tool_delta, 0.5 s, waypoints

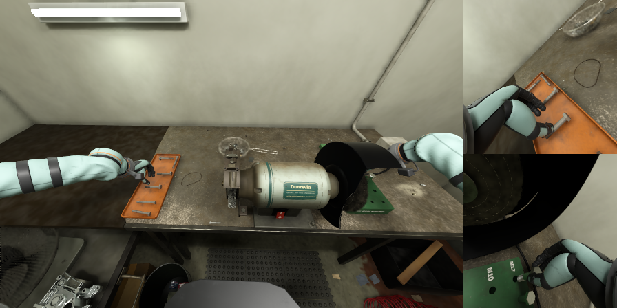R 475 435 385, 3 100 3, -49 -1 87, 12, tips 13 27 105, 18 50 105, 4 53 105. L -322 484 379, 6 100 -3, -2 -3 -100, 24, tips 13 -21 105, 17 -58 106, 3 -58 105. Base. Head 2 40. Camera 552, 0 68 73, 100 0 0

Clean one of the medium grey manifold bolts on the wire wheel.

R502500506500500500490t500510497i499496498m500495498 L499500506501499500496t500497500i500503499m501502500 B500500500
